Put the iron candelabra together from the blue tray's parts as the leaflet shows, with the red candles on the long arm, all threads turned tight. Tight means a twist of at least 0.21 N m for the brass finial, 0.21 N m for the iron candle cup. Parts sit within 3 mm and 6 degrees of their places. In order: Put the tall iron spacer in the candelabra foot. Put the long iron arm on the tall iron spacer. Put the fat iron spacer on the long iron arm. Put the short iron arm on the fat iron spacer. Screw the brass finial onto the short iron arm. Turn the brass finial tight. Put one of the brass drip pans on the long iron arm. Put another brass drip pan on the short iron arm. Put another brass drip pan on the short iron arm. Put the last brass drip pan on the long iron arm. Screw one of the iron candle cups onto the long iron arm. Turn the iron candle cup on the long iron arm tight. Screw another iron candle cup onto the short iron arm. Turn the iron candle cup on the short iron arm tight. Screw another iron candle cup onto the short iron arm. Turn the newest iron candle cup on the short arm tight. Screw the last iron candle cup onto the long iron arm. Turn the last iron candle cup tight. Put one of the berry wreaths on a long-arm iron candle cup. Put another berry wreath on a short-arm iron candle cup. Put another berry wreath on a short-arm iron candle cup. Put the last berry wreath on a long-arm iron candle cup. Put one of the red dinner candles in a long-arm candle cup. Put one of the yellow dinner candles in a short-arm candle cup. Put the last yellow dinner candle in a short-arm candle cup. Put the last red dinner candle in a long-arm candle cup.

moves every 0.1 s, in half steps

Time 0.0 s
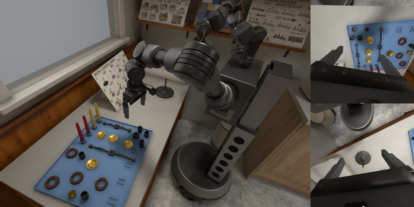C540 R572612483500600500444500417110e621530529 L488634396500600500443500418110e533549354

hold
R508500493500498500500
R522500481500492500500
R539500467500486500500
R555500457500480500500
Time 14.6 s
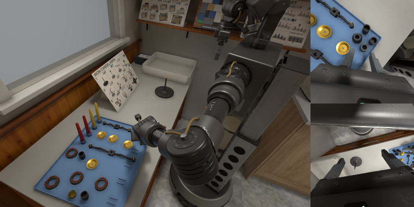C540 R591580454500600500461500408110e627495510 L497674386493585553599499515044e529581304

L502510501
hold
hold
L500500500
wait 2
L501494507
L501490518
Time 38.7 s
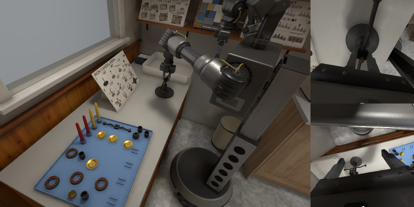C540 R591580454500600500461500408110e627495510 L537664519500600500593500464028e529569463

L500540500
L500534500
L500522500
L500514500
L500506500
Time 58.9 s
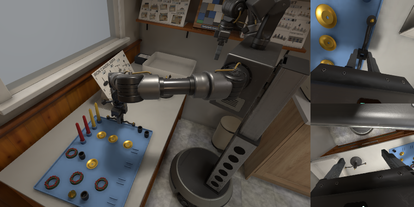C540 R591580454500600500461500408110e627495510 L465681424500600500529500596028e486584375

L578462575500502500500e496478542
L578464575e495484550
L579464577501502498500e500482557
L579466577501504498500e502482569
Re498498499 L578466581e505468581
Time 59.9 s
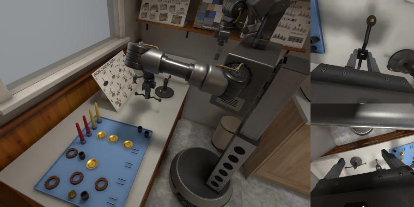C540 R591580454500600500461500408110e627496510 L504664466500600500532501595028e491570413

L563464588501502498500e541470593
L563466590501502498500e548462592
L558466590500504500500e553466587
L559466593e556478585
L556464595502502501500e560486582
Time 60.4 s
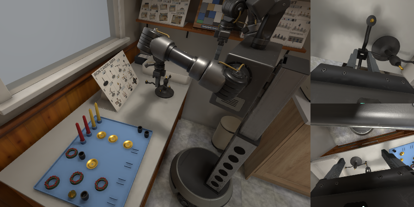C540 R591580454500600500461500408110e627495510 L521655490500600499535501594028e504562436

L554466595e566484578
L552468594
L549472590500502500500
L543482579
L533494563502502501500
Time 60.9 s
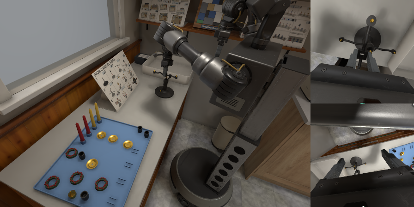C540 R591580454500600500461500408110e627495510 L534647514500600499536501593028e523560456

L520508538
L510518518
L502518505
L499510502
L500504500
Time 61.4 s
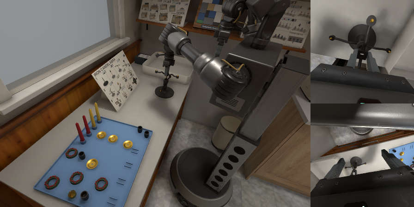C540 R591580454500600500461500408110e627495510 L537651519500600500536500593028e528563461

hold
hold
hold
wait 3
L501500498
L500502496
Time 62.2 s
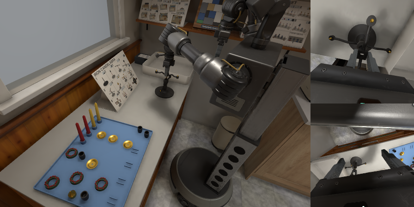C540 R591580454500600500461500408110e627495510 L537651519500600500536500593028e528563461

L499504497
L500508500
L502510501
L502508501
L500508500
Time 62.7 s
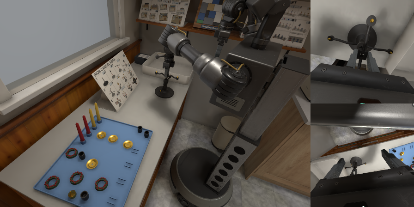C540 R591580454500600500461500408110e627495510 L537654519500600500536500593028e528565461

L500508500
L501510498
L501510498
L501510498
L500508500
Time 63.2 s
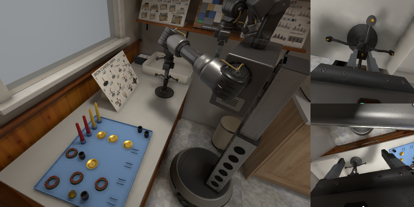C540 R591580454500600500461500408110e627495510 L537657519500600500536500593028e527567461

L500508500
L500508500
hold
hold
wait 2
L501502498
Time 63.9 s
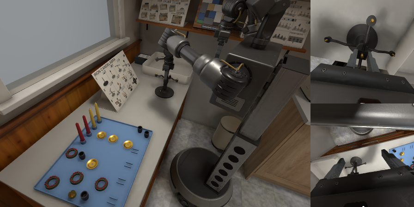C540 R591580454500600500461500408110e627495510 L537658519500600500536500593028e527568462

L500506500
hold
L500502500
hold
hold
hold
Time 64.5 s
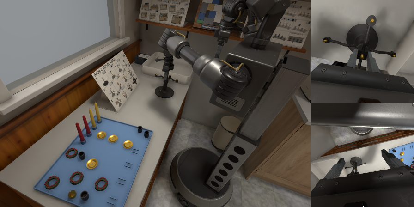C540 R591580454500600500461500408110e627495510 L537659519500600500536500593028e527569462

L501500498500500500515
hold
hold
hold
L500490500
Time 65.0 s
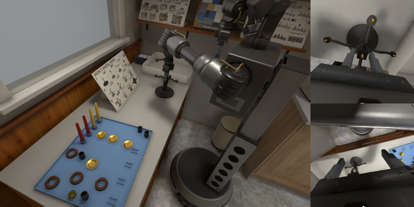C540 R591580454500600500461500408110e627495510 L537659519500600500536500593043e527569462

L498474499500498500500
L493458490500494500500
L488446479499492502500
L479446460501490503500e468448464
L463454435501486503500e451440443
